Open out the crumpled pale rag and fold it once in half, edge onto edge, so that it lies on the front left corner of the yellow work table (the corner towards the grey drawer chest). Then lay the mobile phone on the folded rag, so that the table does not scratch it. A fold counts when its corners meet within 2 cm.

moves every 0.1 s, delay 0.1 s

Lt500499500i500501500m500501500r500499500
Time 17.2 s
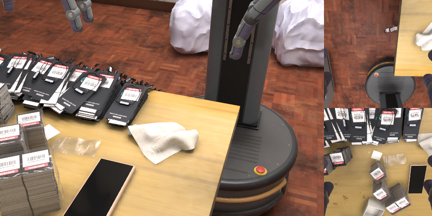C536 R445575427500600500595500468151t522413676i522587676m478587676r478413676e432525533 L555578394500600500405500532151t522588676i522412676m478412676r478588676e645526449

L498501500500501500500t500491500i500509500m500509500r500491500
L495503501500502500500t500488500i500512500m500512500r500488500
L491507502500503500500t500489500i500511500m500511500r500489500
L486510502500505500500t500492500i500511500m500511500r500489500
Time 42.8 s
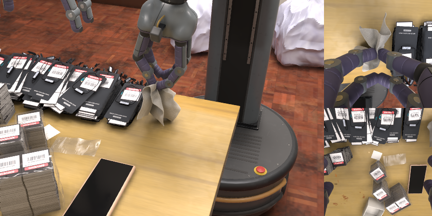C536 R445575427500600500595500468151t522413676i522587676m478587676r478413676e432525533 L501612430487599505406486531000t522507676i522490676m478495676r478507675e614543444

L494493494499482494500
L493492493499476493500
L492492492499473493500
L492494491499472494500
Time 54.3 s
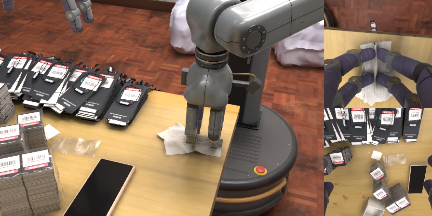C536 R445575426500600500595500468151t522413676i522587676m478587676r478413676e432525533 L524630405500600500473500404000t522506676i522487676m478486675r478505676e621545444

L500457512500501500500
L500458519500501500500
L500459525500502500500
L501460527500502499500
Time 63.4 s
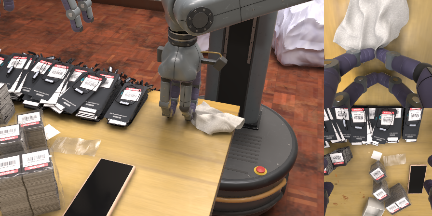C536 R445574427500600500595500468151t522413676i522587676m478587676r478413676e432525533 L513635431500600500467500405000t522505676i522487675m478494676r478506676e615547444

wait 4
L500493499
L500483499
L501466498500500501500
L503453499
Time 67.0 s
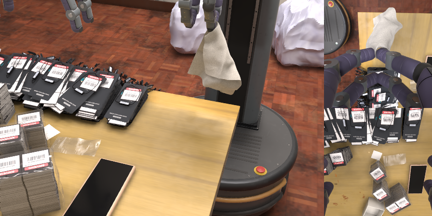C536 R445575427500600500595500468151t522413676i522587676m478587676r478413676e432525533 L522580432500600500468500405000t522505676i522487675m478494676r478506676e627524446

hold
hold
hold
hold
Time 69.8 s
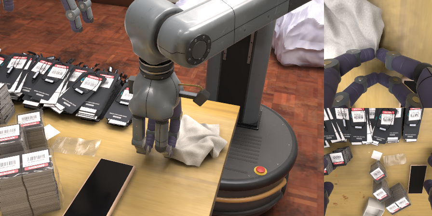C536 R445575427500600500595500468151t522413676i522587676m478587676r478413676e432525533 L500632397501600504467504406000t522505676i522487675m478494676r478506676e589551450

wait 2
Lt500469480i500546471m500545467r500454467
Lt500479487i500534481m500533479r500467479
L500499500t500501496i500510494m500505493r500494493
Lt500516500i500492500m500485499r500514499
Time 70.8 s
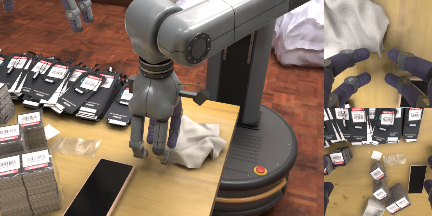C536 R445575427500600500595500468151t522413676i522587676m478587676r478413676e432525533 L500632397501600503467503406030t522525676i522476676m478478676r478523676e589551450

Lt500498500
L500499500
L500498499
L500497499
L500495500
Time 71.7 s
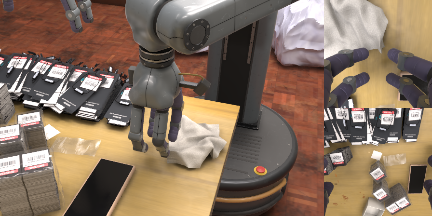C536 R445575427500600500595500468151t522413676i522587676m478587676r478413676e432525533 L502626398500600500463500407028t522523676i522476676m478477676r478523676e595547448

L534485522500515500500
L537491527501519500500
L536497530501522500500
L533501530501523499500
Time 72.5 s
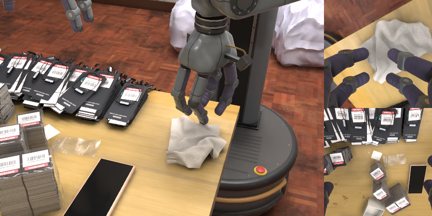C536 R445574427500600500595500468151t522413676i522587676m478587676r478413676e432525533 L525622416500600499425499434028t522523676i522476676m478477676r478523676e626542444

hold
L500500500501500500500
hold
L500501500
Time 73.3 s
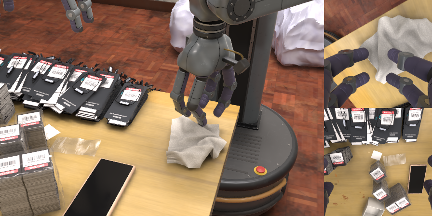C536 R445574426500600500595500468151t522413676i522587676m478587676r478413676e432525533 L523626418500600500427500432028t522523676i522476676m478477676r478523676e624544444

L493520506500498500500
L497518503
L500513501
L501509501
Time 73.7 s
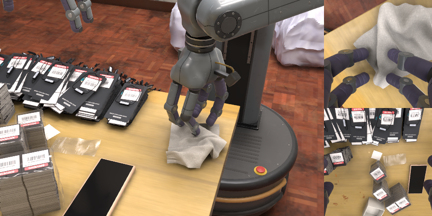C536 R445575426500600500595500468151t522413676i522587676m478587676r478413676e432525533 L521634420500600500428501431028t522523676i522476676m478477676r478523676e622547444

hold
L500501500
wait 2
Lt500505500i500496500m500495500r500505500
L501501501t500515500i500485500m500487500r500515500
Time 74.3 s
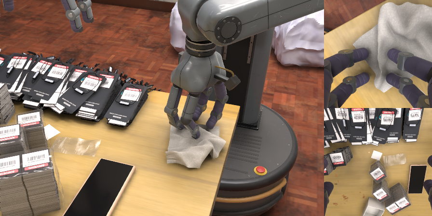C536 R445575427500600500595500468151t522413676i522587676m478587676r478413676e432525533 L521635420500600500428500431028t522523676i522476676m478477676r478523676e622547444

L502502503t500526499i500474500m500479500r500526500
L503502503t500526499i500473499r500527499
L504502503t500515499i500478499r500522499
L504502503t500501500i500486499r500515499
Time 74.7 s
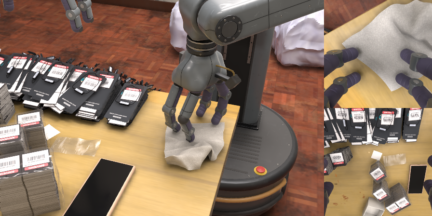C536 R445574427500600500595500468151t522413676i522587676m478587676r478413676e432525533 L522635421500600500428500431078t522551675i522453675m478458676r478547675e623547444

L503502503t500493500i500507500m500507499r500493500
L503502503t500482499i500530497m500522496r500470497
L504502503500499500500t500472495i500548490m500538489r500452490
L504502503t500470492i500545486m500539485r500453486
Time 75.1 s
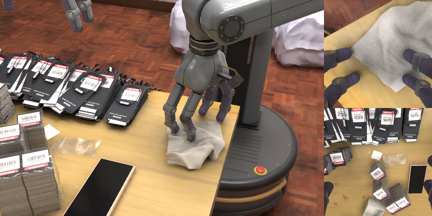C536 R445575427500600500595500468151t522413676i522587676m478587676r478413676e432525533 L523636422500600500428500431056t522539675i522464674m478471673r478537674e625547444

L503502503t500480495i500526492m500524492r500473492
L503501503t500493500i500506502m500505502r500494502
L503501503t500503504i500492508m500500505r500500504
Lt500504504i500490507m500498504r500502504
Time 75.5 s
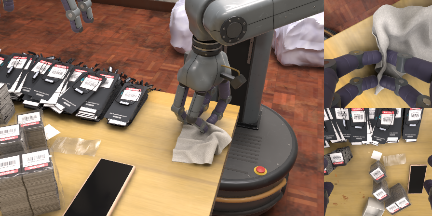C536 R445575427500600500595500468151t522413676i522587676m478587676r478413676e432525533 L525636423500600500428500430003t522517670i522495667m478492669r478511670e626547444

Li500492505m500497503r500503503
L500501501t500503503i500495503m500497503r500503503
Lt500504503i500497502m500497502r500503502
Li500497502m500497502r500504502
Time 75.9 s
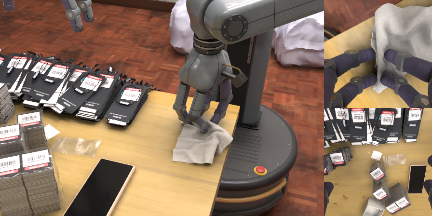C536 R445574427500600500595500468151t522413676i522587676m478587676r478413676e432525533 L525636424500600500428500430014t522518673i522485673m478489673r478514673e627547444

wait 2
L500500500
Lt500504501i500496501m500497501r500504501
L500496499t500505501i500493501m500491501r500508501
L501490499t500507501i500490501m500487501r500510501
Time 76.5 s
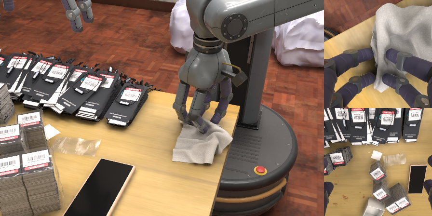C536 R445575427500600500595500468151t522413676i522587676m478587676r478413676e432525533 L525635424500600500428500430020t522521675i522482675m478486675r478518675e627547444

L503481497t500505501i500492501m500488501r500509501
L504475495
L505476495m500497500
L504483497
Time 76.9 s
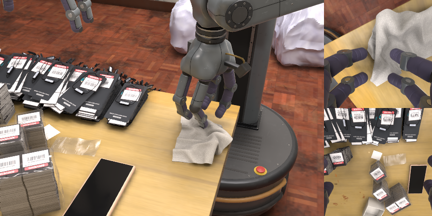C536 R445574427500600500595500468151t522413676i522587676m478587676r478413676e432525533 L526627422500600500428500430034t522527676i522474676m478473676r478527676e629543444

L502490498i500499500
hold
hold
hold
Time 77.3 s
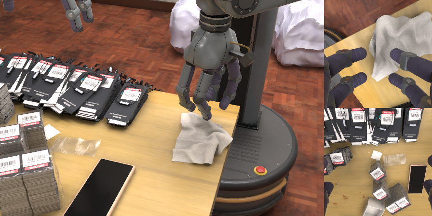C536 R445575427500600500595500468151t522413676i522587676m478587676r478413676e432525533 L527623421500600500428500430035t522527676i522473676m478473676r478528676e630542444

L499501500500501501500t500504500i500496500m500496500r500504500
L499500500500502502500t500513500i500487500m500487500r500513500
L499500500499503503500t500516500i500484500m500484500r500516500
L498500499499503505500m500487500
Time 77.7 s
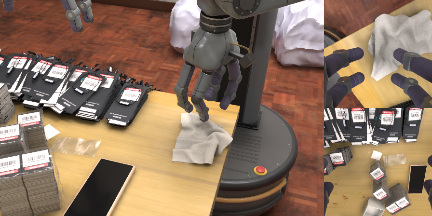C536 R445575426500600500595500468151t522413676i522587676m478587676r478413676e432525533 L526624421497600500426498432057t522539676i522462676m478462676r478538676e631543444

L498500499499504506500t500506500
L498499499499504506500
L497499499499504506500
L497500499499504506500i500499500
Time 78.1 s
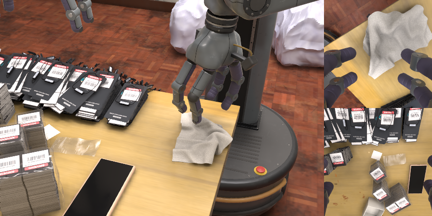C536 R445575427500600500595500468151t522413676i522587676m478587676r478413676e432525533 L525623421489599499423490437069t522544676i522456676m478456676r478544676e635544445

L497500499499504506500
L498500499498504506500
L498500500498504506500
L497500499499505506500
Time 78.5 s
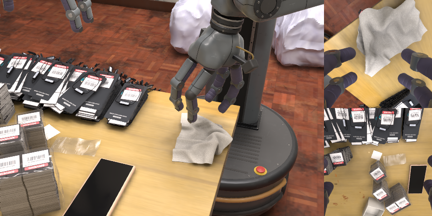C536 R445575427500600500595500468151t522413676i522587676m478587676r478413676e432525533 L524623420480598498421482442070t522545676i522456676m478456676r478544676e640546446

L497500498499504506500
L498500499499504505500
L499500500499503504500
L499500500500502503500
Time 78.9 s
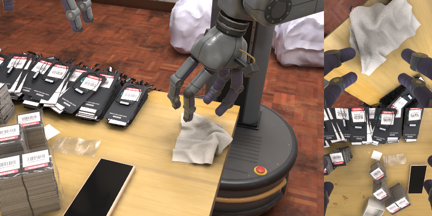C536 R445575426500600500595500468151t522413676i522587676m478587676r478413676e432525533 L522623420472596498419475447070t522545676i522456676m478456676r478544676e643548447

L499500500
hold
hold
hold
L500506500
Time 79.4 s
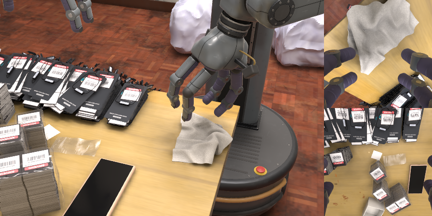C536 R445575426500600500595500468151t522413676i522587676m478587676r478413676e432525533 L522623420471596498419474448070t522545676i522456676m478456676r478544676e643548447

L499512499
L499517499
L499517499499500500500
L499513500
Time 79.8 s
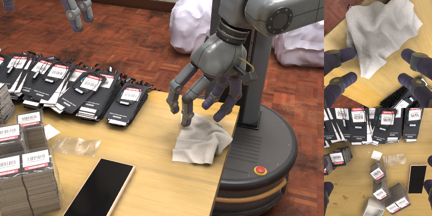C536 R445575426500600500595500468151t522413676i522587676m478587676r478413676e432525533 L522629420471596498419475448070t522545676i522456676m478456676r478544676e642551447

L500508501
L505504504
L509502507
L512501510
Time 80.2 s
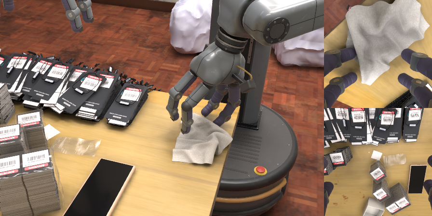C536 R445575427500600500595500468151t522413676i522587676m478587676r478413676e432525533 L523632420471596497419474448067t522545676i522458676m478456676r478544676e644551447

L514501511i500496500
L514501512
L513501513i500495500e515497505
L509501515i500495501e512496504
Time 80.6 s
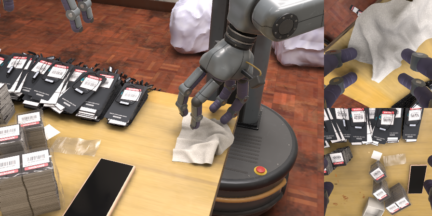C536 R445575427500600500595500468151t522413676i522587676m478587676r478413676e432525533 L528632425471596497419474448068t522545676i522458675m478456676r478544676e650550449

L505501516i500495501e506497502
L503501515i500495501
L502501513i500494501
L501501508
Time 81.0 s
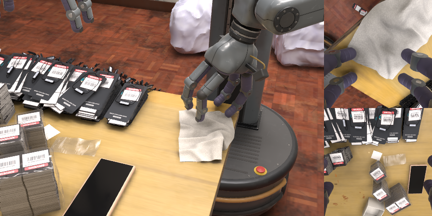C536 R445575427500600500595500468151t522413676i522587676m478587676r478413676e432525533 L530632431471596497419474448069t522545676i522456676m478456676r478544676e653549450

hold
Li500495501
hold
Lt500496500i500502501m500504500r500496500
L501498501501499500500t500488500i500511500m500512500r500488500
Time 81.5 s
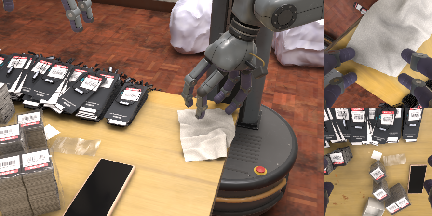C536 R445575427500600500595500468151t522413676i522587676m478587676r478413676e432525533 L530632432471596497419474448070t522545676i522455676m478456676r478544676e652549450

L500493500501498500500t500488500i500512500m500512500
L499489499501494500500t500498500i500507500m500506500r500495500
L499488499502490498500t500491498i500513497m500513497r500488497
L498490498503485496500t500497500i500503500m500503500r500497500
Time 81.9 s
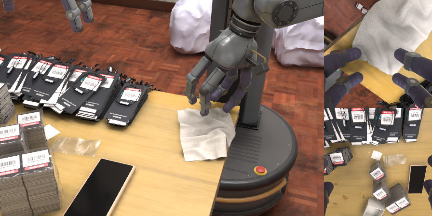C536 R445575426500600500595500468151t522413676i522587676m478587676r478413676e432525533 L530629432472596497422476442050t522535676i522466676m478466676r478534676e652548449

L497494496504480495500t500491498i500511497m500511497r500489497
L497497496504478494500t500484495i500523493m500523493r500477493
L497498496504478494500t500501501i500498501m500497501r500503501
L496497496504479494500
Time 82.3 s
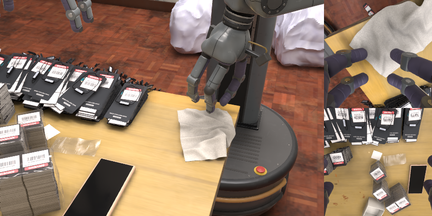C536 R445575426500600500595500468151t522413676i522587676m478587676r478413676e432525533 L529626431481598496441485421017t522520672i522484671m478485671r478516671e645546447

L497497496504479494500t500510503
L497497496503478494500
L497498496503478494500
L497498496504479494500e482495496
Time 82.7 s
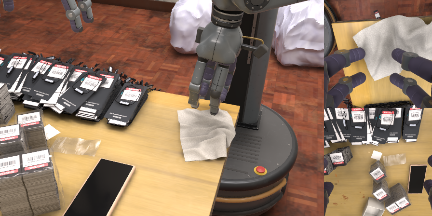C536 R445575426500600500595500468151t522413676i522587676m478587676r478413676e432525533 L528625429491600497469494405041t522530676i522470676m478470676r478530676e637544445

L497498496504481495500e484495497
L498498497502485496500
L499500498501490497500
L500499499501495498500
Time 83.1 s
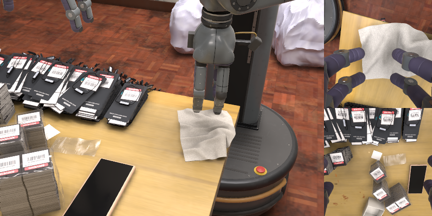C536 R445575427500600500595500468151t522413676i522587676m478587676r478413676e432524533 L528624428499600500495500400041t522530676i522470676m478470676r478531676e632543444

L500499500
L500500500500500500500
L500500500
hold
L499504500
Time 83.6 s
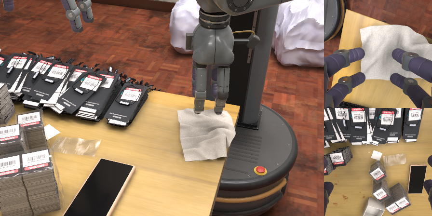C536 R445575427500600500595500468151t522413676i522587676m478587676r478413676e432524533 L528624427500600501497501400041t522530676i522470676m478470676r478531676e631543444

L498508500
L497514501499500500500
L497517501
L499518501
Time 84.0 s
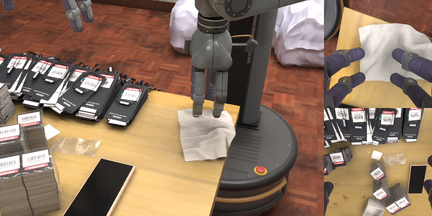C536 R445575427500600500595500468151t522413676i522587676m478587676r478413676e432524533 L527629428500600500497500400041t522530676i522470676m478470676r478531676e629545444

L500516500500500501500
L500512500
L500508500
L500504500
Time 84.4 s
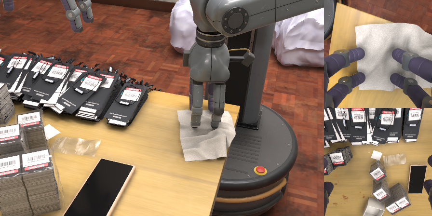C536 R445575426500600500595500468151t522413676i522587676m478587676r478413676e432524533 L526635428500600500497500400041t522530676i522470676m478470676r478531676e629548444

hold
hold
Lt500496500i500503500m500503500r500497500
L500503500i500504500m500504500r500496500
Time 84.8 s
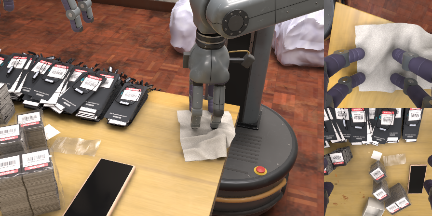C536 R445574427500600500595500468151t522413676i522587676m478587676r478413676e432524533 L526635428499600500497500400040t522529676i522470676m478470676r478530676e629548444

L500504500t500495500
Lt500496500i500504500m500504500r500496500
Lt500496500i500504500m500504500r500496500
L500505499t500496501i500504501r500496501
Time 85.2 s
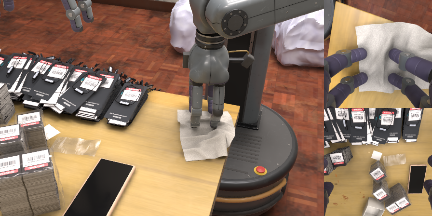C536 R445574427500600500595500468151t522413676i522587676m478587676r478413676e432524533 L526635428499600500497500400030t522524676i522475675m478475675r478525675e629548444

Lt500496501i500503501m500504501r500496501
Lt500496501i500503501r500496501
L501506501t500494500i500504500m500504500r500495500
Lt500494500i500505500m500505500r500494500
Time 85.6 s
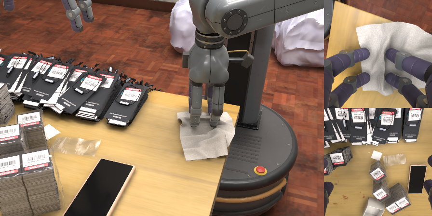C536 R445574427500600500595500468151t522413676i522587676m478587676r478413676e432524533 L526635428499600500497499400021t522519676i522479676m478479676r478521676e629548444

L501505500t500494500i500505500m500505500r500494500
L501505500t500495500i500504500m500504500r500495500
Lt500495500i500504500m500504500r500495500
Lt500495500i500504500m500504500r500495500
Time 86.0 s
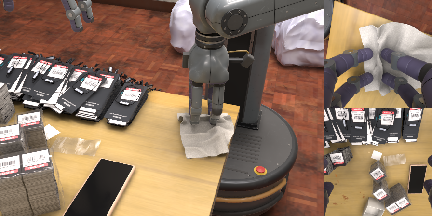C536 R445574427500600500595500468151t522413676i522587676m478587676r478413676e432524533 L526635427499600499497499400008t522511676i522484675m478484676r478514676e629548444

Lt500495500i500504500m500504500r500495500
Lt500495500i500504500m500504500r500495500
Lt500495500i500504500m500504500r500495500
L501506501t500501500m500504500r500495500
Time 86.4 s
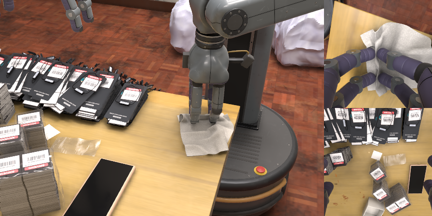C536 R445574427500600500595500468151t522413676i522587676m478587676r478413676e432524533 L526635427499600499497499400000t522506676i522487676m478489676r478508676e629548444

L501506501t500501500i500500501m500504500r500495500
Lm500505500r500494500
L501505500i500499500m500506500r500499499
Lt500488495i500517493m500518492r500482491
L501506501t500476487i500534482m500534480r500465479
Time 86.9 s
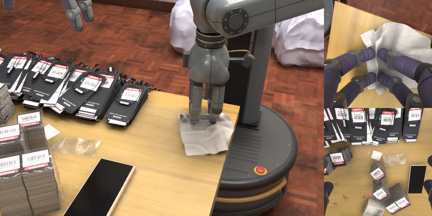C536 R445574427500600500595500468151t522413676i522587676m478587676r478413676e432524533 L526635428499600500497500400001t522507676i522487676m478490677r478508677e629548444

Lt500468479i500545470m500545468r500453466
Lr500453467
Lt500469480m500544469
hold
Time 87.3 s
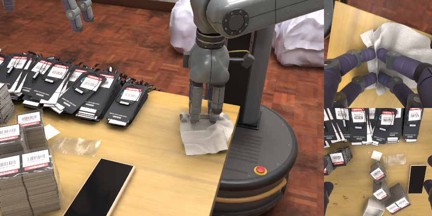C536 R445574427500600500595500468151t522413676i522587676m478587676r478413676e432524533 L526635428499600500497500400000t522506675i522488675m478491676r478508676e629548444

L501506500
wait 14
L500494500500501499500
L501486499
L498471496500503499500
L496459493500504499500
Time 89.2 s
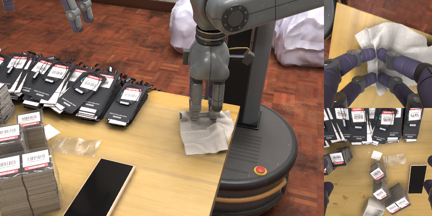C536 R445575426500600500595500468151t522413676i522587676m478587676r478413676e432524533 L526631427500600500496500400000t522506676i522488675m478491676r478508676e629545444

L490454485500505499500
L486458477501507499500
L482460471501508500500
L480462469500508500500
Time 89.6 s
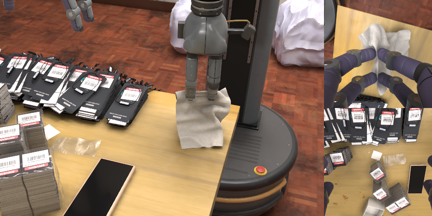C536 R445574427500600500595500468151t522413676i522587676m478587676r478413676e432524533 L521612420501600501487501401000t522506675i522488675m478490676r478508676e622539444

L479466467499508500500
L479472465499508500500
L477482462499507500500
L476492462499507500500
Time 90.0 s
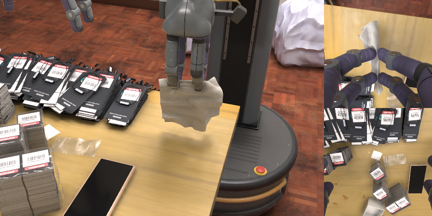C536 R445574427500600500595500468151t522413676i522587676m478587676r478413676e432524533 L512598405501600501475501403000t523506675i522488675m478490676r478508676e607535445

L481498469499506500500
L487499478499504500500
L494500488
L498500496499501501500
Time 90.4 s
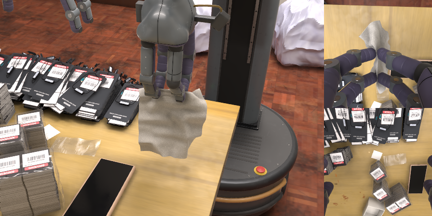C536 R445575426500600500595500468151t522413676i522587676m478587676r478413676e432524533 L504597393501600501468502405000t523506675i522488675m478490676r478507676e593535449

hold
hold
hold
L500500500
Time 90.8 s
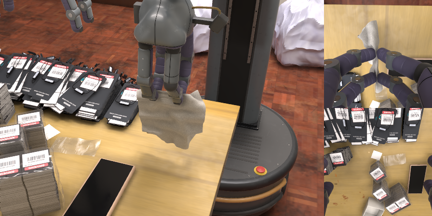C536 R445575426500600500595500468151t522413676i522587676m478587676r478413676e432524533 L504597392501600501467501406000t523506675i522488675m478490676r478507676e593535448

hold
hold
hold
hold
